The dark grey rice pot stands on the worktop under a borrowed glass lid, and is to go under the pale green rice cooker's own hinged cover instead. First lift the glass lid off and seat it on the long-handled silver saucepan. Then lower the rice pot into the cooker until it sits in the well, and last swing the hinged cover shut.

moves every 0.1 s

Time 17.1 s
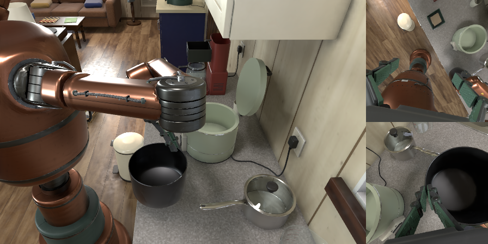C538 R495654414543585470442500418006e501572359 L443554502500600500574500433138e359505523

R509462532499488500500e504486515
R510457536499486500500e504486517
R511454539499485501500
R511455540499485501500
R513461542499484500500
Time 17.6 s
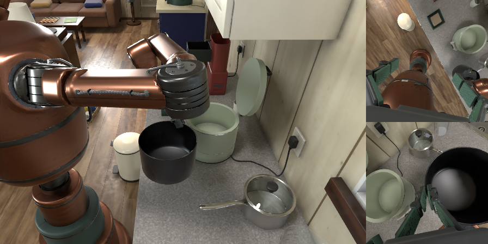C538 R500637429547585478459499409006e503567365 L443554502500600500574500433138e359505523

R514470544499482500500
R515482545499480500500
R515491545500480500500
R515497544500480500500
R515499543500480500500
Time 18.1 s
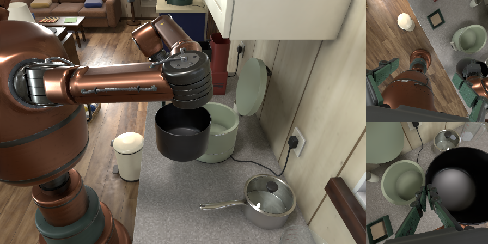C538 R507630448551585491486498401006e505567373 L443554502500600500574500433138e359505523

R514500542500480500500
R514500543500480500500
R514500543500480500500
R514500543500480500500e503501512
R514500542500480500500
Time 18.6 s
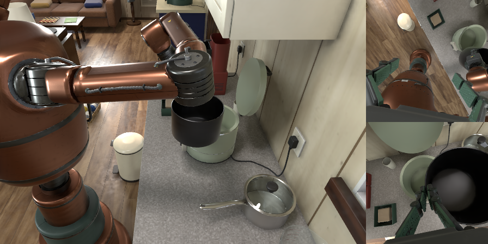C538 R513630466551586506515498401006e507569379 L443554502500600500574500433138e359505523

R514500542500480499500
R514500542500480499500
R515500541500480499500
R513500538500482500500
R511499533500484500500
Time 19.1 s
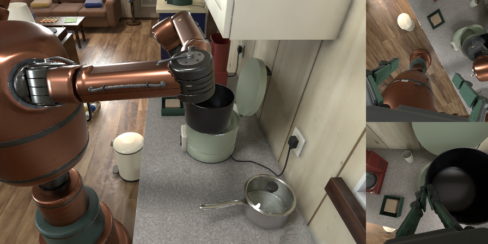C538 R520630483547586521543499410006e508571384 L443554502500600500574500433138e359505523

R508499526500488500500
R506499519500491499500
hold
R501499504
hold
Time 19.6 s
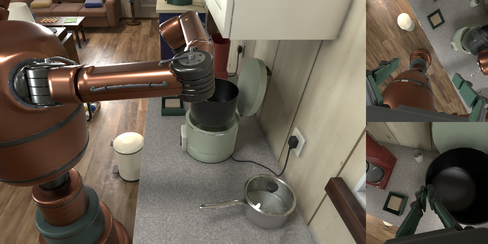C538 R522630491544585527554499416006e508572387 L443554502500600500574500433138e359505523

hold
R499507500499500499500
R499516501
R499527500
R499533500
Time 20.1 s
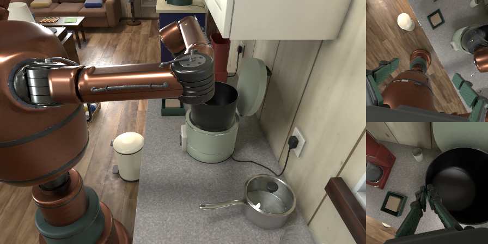C538 R522636491545585527554499416006e509574388 L443554502500600500574500433138e359505523

R499537499
R499539499
R499538499
R499536499501500500500
R499532499
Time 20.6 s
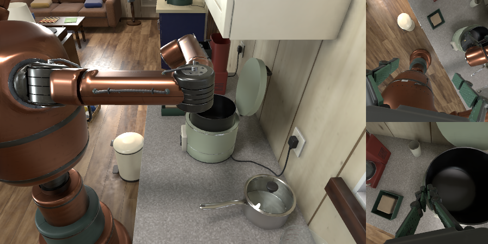C538 R522653491545585528554499416006e509581388 L443554502500600500574500433138e359505523

R500529498502500501500
R500524498
R500518499
R500510500
hold
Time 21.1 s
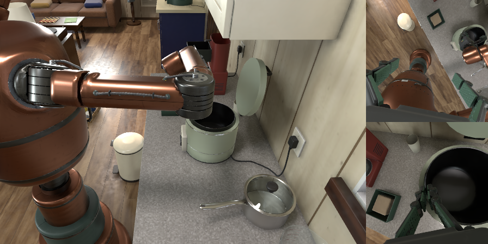C538 R523661491543585529554502416006e509586388 L443554502500600500574500433138e359505523

hold
hold
hold
R499500500500500500511
hold
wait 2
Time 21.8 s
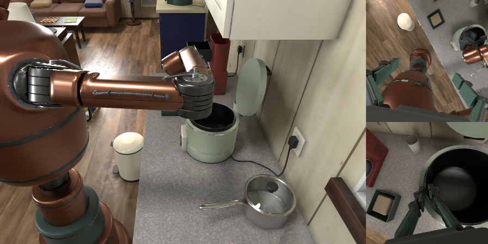C538 R523661491543585530554502416016e509586387 L443554502500600500574500433138e359505523

hold
hold
R500496500
R500487500
R500475499501501501500
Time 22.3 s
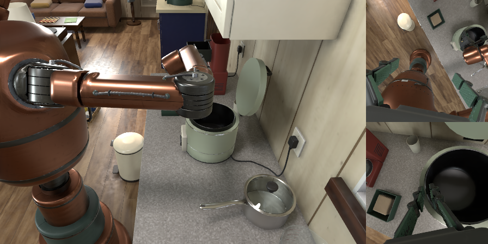C538 R523659491543585529554502416017e509585387 L443554502500600500574500433138e359505523

R500465497503503503500
R500467494506506506505
R500477491509509509500
R501488489511512512508
R502494489513513513500
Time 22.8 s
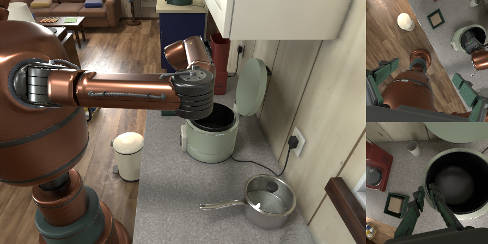C538 R523649488538586534543516411017e508580381 L443554502500600500574500433138e359505523

R502495489513513514511
R502494489513513513500
R501494489513513513510
R501495490513513513500
R501496491513513514503
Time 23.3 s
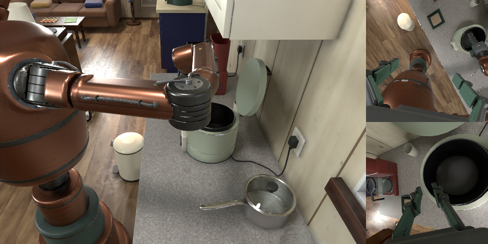C538 R523647483529585544520540410032e505579369 L443554502500600500574500433138e359505523

R501495491513513514500
R501495491513513513503
R501495491513513513500
R501495491513513513503
R501496491513513514500
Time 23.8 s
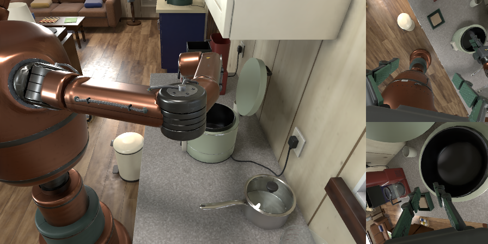C538 R524645479522581555494557418039e502578359 L443554502500600500574500433138e359505523

R501496491513513513500
R501496491513514513500
R500496492513513513505
R500496492513513514500
R500495492514513513504
